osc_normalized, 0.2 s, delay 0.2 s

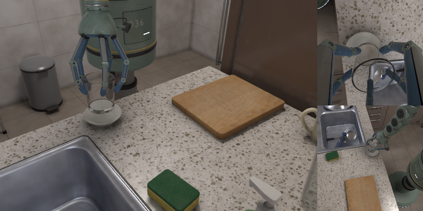R 369 -286 104, 25 -21 -94, 59 -74 32, 71, tips 0 -42 191, 40 -13 191, 25 34 191, -24 33 191, -38 -12 191. Camera 989 -566 500, -65 51 -56, 61 80 1

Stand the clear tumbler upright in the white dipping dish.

[0.000, 0.004, -0.072, 0.029, 0.040, 0.001, 0.39, 0.000, 0.000, 0.000, 0.000, 0.000, 0.000, 0.000, 0.000, 0.000, 0.000, 0.000, 0.000, -0.006, 0.000, 0.000]
